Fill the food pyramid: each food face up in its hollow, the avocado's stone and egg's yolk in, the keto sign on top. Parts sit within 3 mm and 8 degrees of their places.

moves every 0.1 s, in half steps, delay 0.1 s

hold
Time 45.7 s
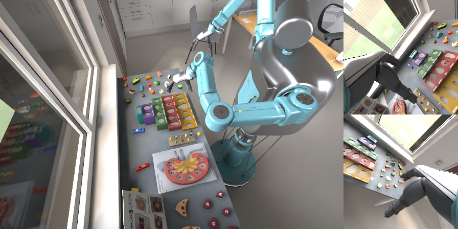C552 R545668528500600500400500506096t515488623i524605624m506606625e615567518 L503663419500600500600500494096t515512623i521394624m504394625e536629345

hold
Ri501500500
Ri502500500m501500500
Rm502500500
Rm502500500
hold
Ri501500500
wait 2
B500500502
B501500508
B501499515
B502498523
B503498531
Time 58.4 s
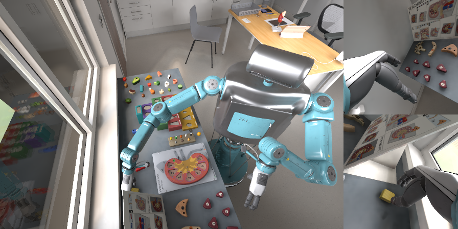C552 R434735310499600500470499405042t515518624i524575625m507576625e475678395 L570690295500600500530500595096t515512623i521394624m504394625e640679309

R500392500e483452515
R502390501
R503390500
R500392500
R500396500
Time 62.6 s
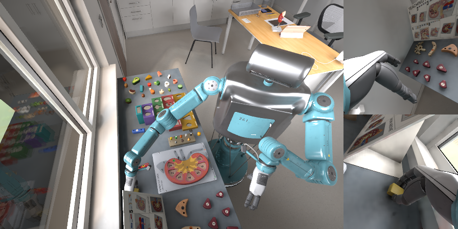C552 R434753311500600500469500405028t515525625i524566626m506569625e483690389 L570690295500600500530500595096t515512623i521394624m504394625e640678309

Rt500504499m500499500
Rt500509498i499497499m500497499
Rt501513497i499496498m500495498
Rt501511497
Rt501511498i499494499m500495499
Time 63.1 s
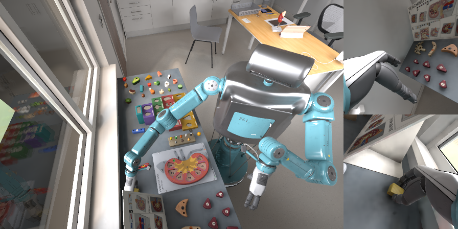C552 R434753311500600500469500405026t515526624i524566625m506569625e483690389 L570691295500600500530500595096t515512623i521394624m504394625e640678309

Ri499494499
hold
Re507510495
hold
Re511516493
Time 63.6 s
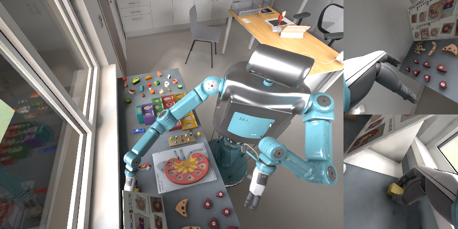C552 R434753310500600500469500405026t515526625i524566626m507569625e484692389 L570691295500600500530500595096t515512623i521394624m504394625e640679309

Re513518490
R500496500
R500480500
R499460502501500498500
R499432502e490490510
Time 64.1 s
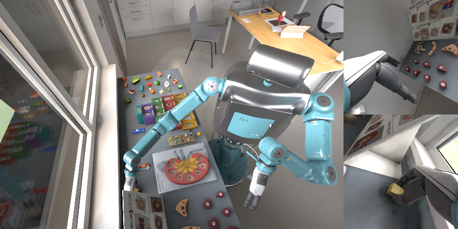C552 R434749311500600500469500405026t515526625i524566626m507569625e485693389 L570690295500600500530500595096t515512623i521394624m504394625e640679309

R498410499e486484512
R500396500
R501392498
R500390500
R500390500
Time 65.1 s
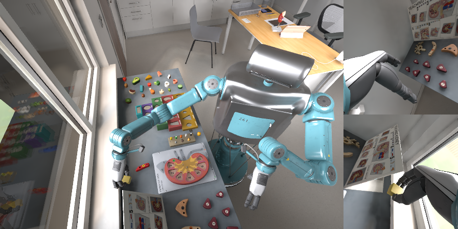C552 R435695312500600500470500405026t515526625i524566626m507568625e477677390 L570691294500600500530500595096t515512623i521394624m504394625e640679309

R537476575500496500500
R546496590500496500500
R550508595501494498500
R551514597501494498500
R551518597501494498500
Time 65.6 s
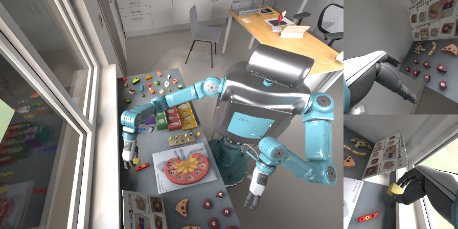C552 R447693335499600500474500403026t515526625i524566626m507568625e474683416 L570691295500600500530500595096t515512623i521394624m504394625e640679309

R551520597501494498500e528548581
R550520598500494497500
R547522598501494498500
R546522600
R546522600501494498500e553536575
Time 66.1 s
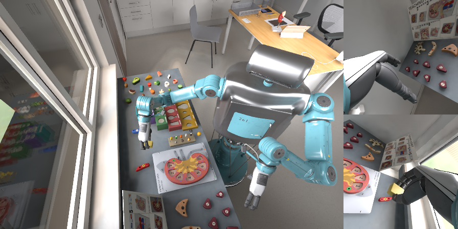C552 R460698361499600499479499402026t515526625i524566626m507568625e485698434 L570690295500600500530500595096t515512623i521394624m504394625e640679309

R546522600502494497500e555520589
R545522602502494497500e562512592
R545522602501494498500e572506595
R543522600501494498500e581502592
R543522600501494498500e588498585
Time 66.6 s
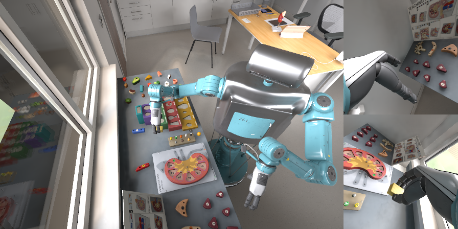C552 R473704388500600500485500401026t515526625i524566626m507568625e503702458 L570690295500600500530500595096t515512623i521394624m504394625e640679309

R542522602501494498500e597498574
R542522602501494498500e604492569
R539522602500494500500e606494553
R539522602500494500500
R537522601501494498500e604482536
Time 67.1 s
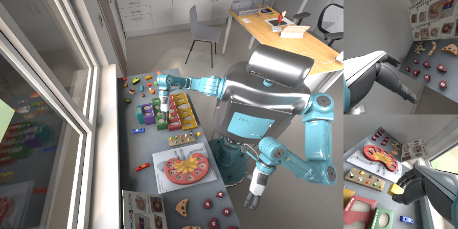C552 R484710415500600499490499400026t515526625i524566626m507568625e531701473 L570691295500600500530500595096t515512623i521394624m504394625e640679309

R536522603501494498500e596470533
R535522604503494500500e589478519
R535524601503494500500
R535524601501494498500
R533524603500494500500
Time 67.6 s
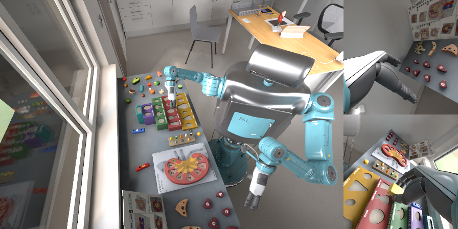C552 R493716442500600500496500400026t515526625i524566626m507568625e554696477 L570691295500600500530500595096t515512623i521394624m504394625e640678309

R531522603500494500500e541494497
R531524603501494498500e520518485
R529532599503494500500e508522483
R527542595503494500500e511502496
R523558587501494498500
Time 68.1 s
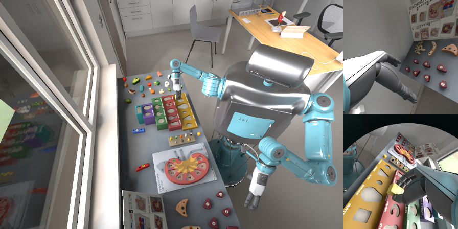C552 R502724469499600499501499400026t515526625i524566626m507568625e561697475 L570691295500600500530500595096t515512623i521394624m504394625e640679309

R519574573501494498500
R512586550e496516489
R505586529503498500500e492524484
R500568513
R499544504
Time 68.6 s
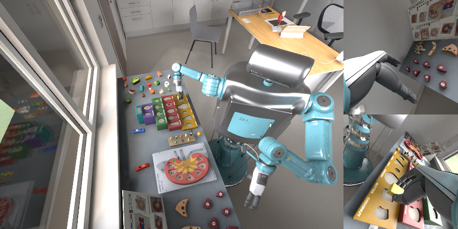C552 R505744482500600499504499400026t515526625i524566626m507568625e560700473 L570690295500600500530500595096t515512623i521394624m504394625e640679309

R500520500
hold
hold
hold
hold
R502502501500496500500
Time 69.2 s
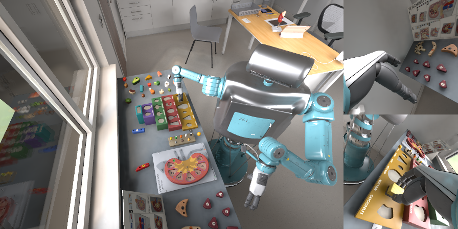C552 R505747482500600500504500400026t515526625i524566626m507568625e560701472 L570691295500600500530500595096t515512623i521394624m504394625e640679309

R502504501500492500500
R502504501
R500506500i500494498m499494498
R500508500
R500508500
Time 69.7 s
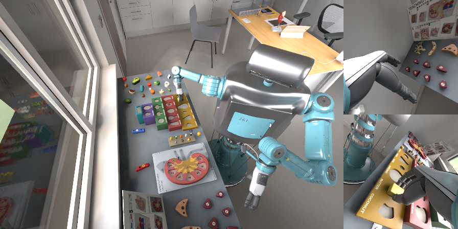C552 R505748482500600500508500400026t515526625i524566625m506568625e560701473 L570690295500600500530500595096t515512623i521394624m504394625e640679309

R500508500
R500508500
R500506500
hold
hold
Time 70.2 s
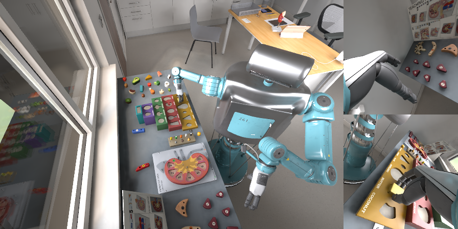C552 R505750482500600500508500400026t515526625i524566625m506568625e560701472 L570690295500600500530500595096t515512623i521394624m504394625e640679309

hold
R500500500t500506499i500497500m500498499
R500502500t500501500i500499500m500499500
R500500500t500499500i500501500m500501500
Rt500498500i500502500m500502500
R500498500t500498500i500503500m500503500
R500496500t500498500i500503500m500503500
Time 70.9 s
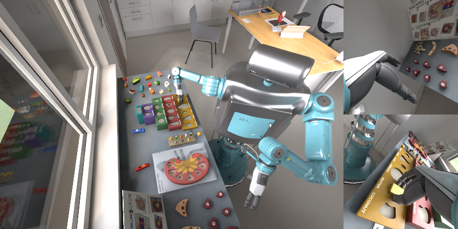C552 R505750482500600500508500400031t515523625i525568626m506570625e560701472 L570690295500600500530500595096t515512623i521394624m504394625e640679309

R500488500t500495500i500506500m500505500
R500480500m500503500
R500468500t500497500i499504500
R500460500
R500462500
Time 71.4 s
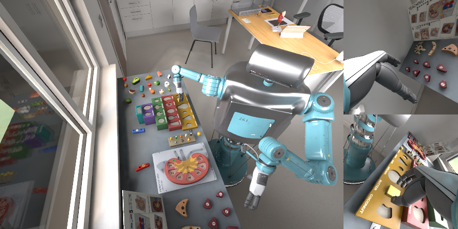C552 R505743482500600500508500400040t515519625i524574626m506574625e560699474 L570690295500600500530500595096t515512623i521394624m504394625e640679309

R500474500
R500488500
hold
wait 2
R500496500 L500496500
R500486500e506474512 L500482500e499486504
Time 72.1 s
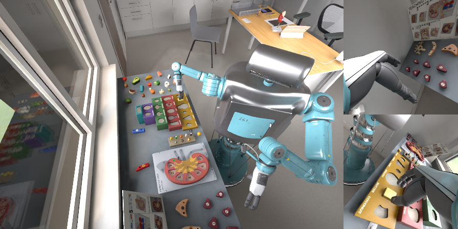C552 R505739482500600500508500400040t515519625i524574626m506574625e561698475 L570690295500600500530500595096t515512623i521394624m504394625e640678309

R499470502e511448521 L502466501e499472512
R500456503e511434524 L500452503e498464516
R500448500e513434523 L500446503e492464517
R500452500e511442519 L500452500e492466517
R500456500e508448516 L501458498e495470516
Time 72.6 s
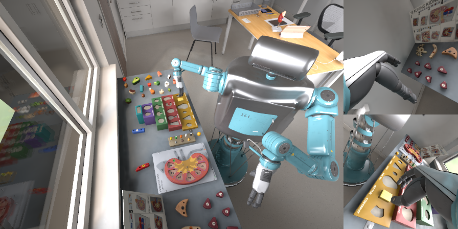C552 R505729482500600500508500400040t515519625i524574626m506574625e563682480 L570679295500600500530500595096t515512623i521394624m504394625e639669312

R500458500e506448515 L501458498e495468516
R500458500e506448515 L500460500e495468516
R500460500e506450512 L498462499e495470516
R501462498e504448514 L498464499e495472516
R500468500e506450512 L500472500e500474516
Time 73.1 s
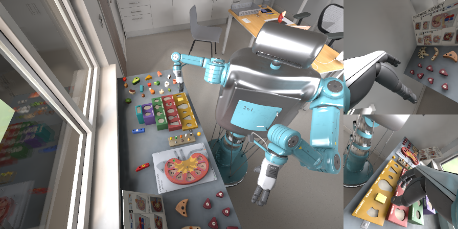C552 R505718482500600500508500400040t515519625i524574626m506574625e565668484 L570668295500600500530500595096t515512623i521394624m504394625e637661317

R500482500e503462510 L500486500e501484511
Re501482506
hold
hold
L500498500
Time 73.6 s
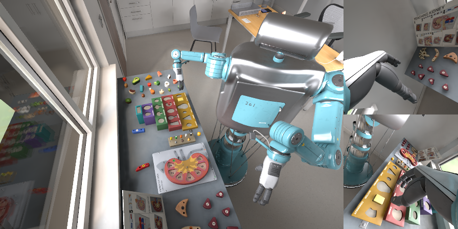C552 R505715482500600500508500400040t515519625i524574626m506574625e565663485 L570666294500600500530500595096t515512623i521394624m504394625e637659318

hold
B498498494
B494495481
B489491465
B485487451
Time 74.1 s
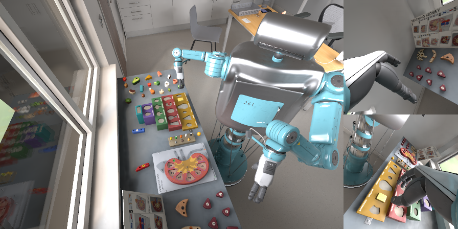C552 R508714490500600500502500400040t515519625i524574626m506574625e569663491 L562666299500600500536500593096t515512623i521394624m504394625e631659319

B481484441
B479483435
B479483433
B480484437
B483486445
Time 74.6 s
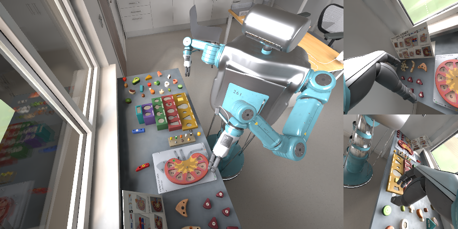C552 R525714526500600500478500402040t515519625i524574626m506574625e584663511 L532665328500600500557500582096t515512623i521394624m504394625e603659330

B487489457
B491493472
B496497487
B498497491
B497493480
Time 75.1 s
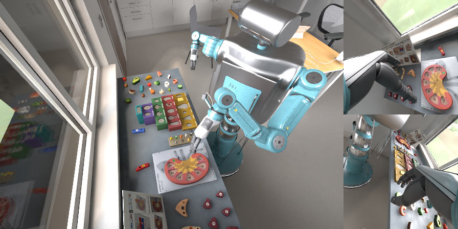C552 R535714539500600500468500405040t515519625i524574626m506574625e592664518 L522665341500600500565500576096t515512623i521394624m504394625e592659336

B493486462
B490481448
B488477439
B487476434
B487476434
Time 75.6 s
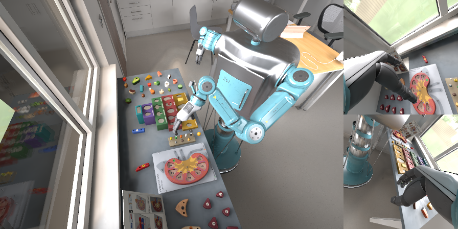C552 R553714561500600500450500413040t515519625i524574626m506574625e605663530 L500666370500600500579500561096t515512623i521394624m504394625e569659351

B488478439
B490482448
B493486461
B496492476
hold
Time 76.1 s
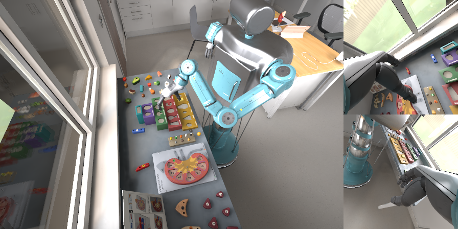C552 R573715578500600500435500424040t515519625i524574626m506574625e618663537 L487665399500600500589500546096t515512623i521394624m504394625e551659368

hold
R494484495 L505500481e508494481 B500500500
R482474491t500495500i500506500m500505500 L509500463500498500500e516486457
R455478480500502500500t500492500i500508500m500508500 L516500438500494500500e529476431
R429490467500504500500 L525500413500492500500e545468411
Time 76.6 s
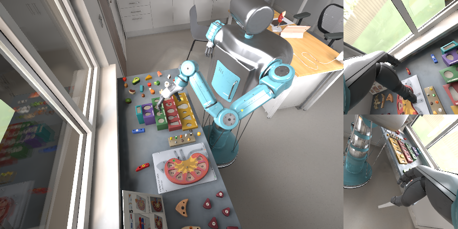C552 R569711576500600500435500424048t515515625i524578626m506578625e619663538 L489666392500600500588500548096t515512623i521394624m504394625e555656360

R409506457500504500500 L534500399502492501500e561460403
R404520454500504500500 L539500396500492500500e572460406
R402528456499504502500 L542500398501492498500e574474423
R402530456499504502500 L547500399501492498500
R402530453500504500500 L551500400500492500500
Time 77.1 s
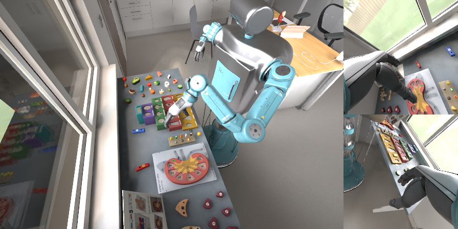C552 R543716564500600500432500427056t515511625i524582626m506582625e611673540 L500666365500600500584500554096t515512623i521394624m504394625e573649338

R402532453500504500500 L555500401500492500500
R402532456500504503500 L560500405500490500500
R402532456500504503500 L562500409500490500500
R404534454500504500500e435546505 L567500412498492499500
R405538456500504500500 L571500413498492499500
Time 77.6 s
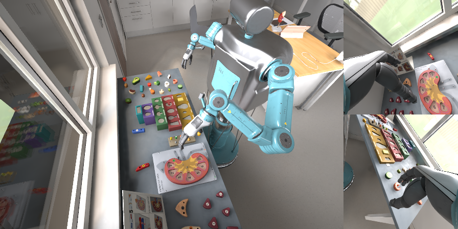C552 R517725552501600500429501429056t515511625i524582626m506582625e595684543 L516666339500600500580500561096t515512623i521394624m504394625e596648327

R408546458 L574500416500492500500e601476478
R417556463500504503500 L574500419501492498500e605468483
R432570470 L575500424500492500500e596474494
R450578476500502500500 L573500433500492500500
R473566486500502500500 L557500451
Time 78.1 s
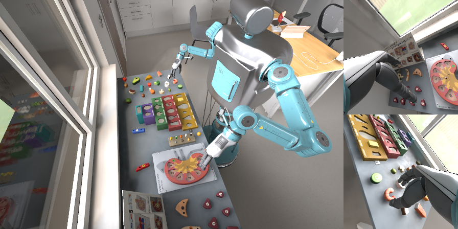C552 R497741542500600500427500431056t515511625i524582626m506582625e579693541 L536666318500600500575500566096t515512623i521394624m504394625e623642324

R489546494 L538500469500496500500
R498524499 L518500484
hold
R500500500
hold
hold
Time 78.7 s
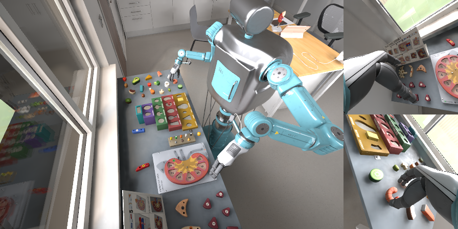C552 R495748542500600500427500432056t515511625i524582626m506582625e578695539 L541666314500600500574500567096t515512623i521394624m504394625e629638325

R500512503500502500500t500506500i500495500m500495500
R502524504
R500528503500502500500i500495500m500495500
R500524500t500505500i500495500m500495500e499500502
R500514500t500505500i500495500m500495500
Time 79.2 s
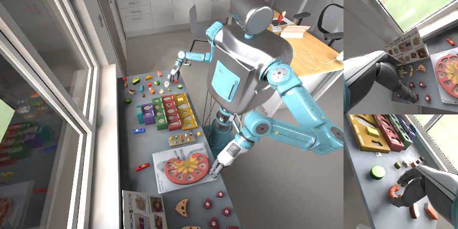C552 R495753542500600500426500433044t515517625i524576626m506576625e577695538 L541666314500600500574500568096t515512623i521394624m504394625e629638325

R502504501i500495500m500495500
Rt500501500i500499500m501500500
R500502500t500505498i500498499m500499499
Rt501510498i500496499m500497499
R500498500t501512498i499494499m500495499
R500486500m500495499e506490515
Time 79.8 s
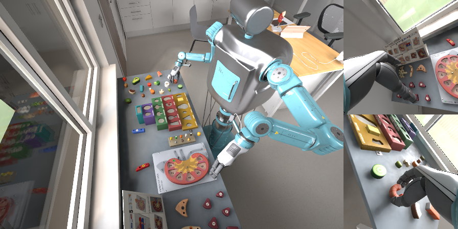C552 R495753542500600500426500433040t515519624i524574625m506574625e577695539 L541666314500600500574500568096t515512623i521394624m504394625e629639325

R498470496500502500500m500495499
R496454479500512500500e518490506
R492444458500524500500e528488504
R488450432500536500500e528490500
R484460411500544500500e523500487
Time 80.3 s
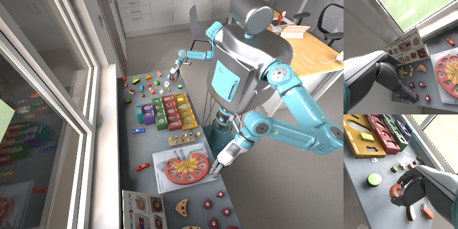C552 R494743536500600501418501443039t515519624i524574625m506573625e583692541 L541666314500600500574500568096t515512623i521394624m504394625e629638325

R483470400498550499500e512512469
R481478398497554500500e500524452 L500500500
R480482400499554502500e488532437
R481484401500554500500e477534429
R480484400500554500500e467532423
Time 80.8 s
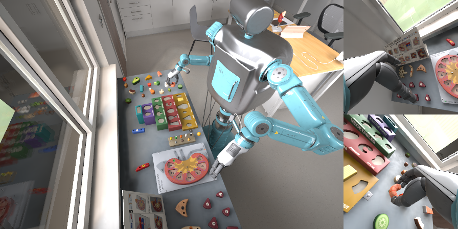C552 R489736509501600500401501486039t515519624i524574625m506573625e582698527 L541666314500600500574500568096t515512623i521394624m504394625e629638325

R480484400500554500500e457530422
R481484401500554500500e445528424
R481488401500554500500e436522426
R480494400502552501500e426514429
R482502404502550501500e421506432
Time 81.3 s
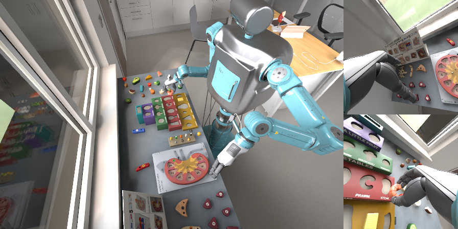C552 R484732482501600500406501535039t515519624i524574625m506573625e566705507 L541666314500600500574500568096t515512623i521394624m504394625e629638325

R485516422500542500500e432502451
R489530443500532500500e447498471
R494538469500518500500e465498496
R497536490e485500509
R500522500
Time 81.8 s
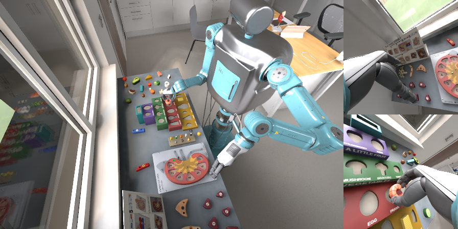C552 R481739466500600501421500561039t515519624i524574625m506573625e554705500 L541666314500600500574500568096t515512623i521394624m504394625e629638325

hold
hold
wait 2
R502502501500502500500
R502504501500504500500
R502506501500504500500
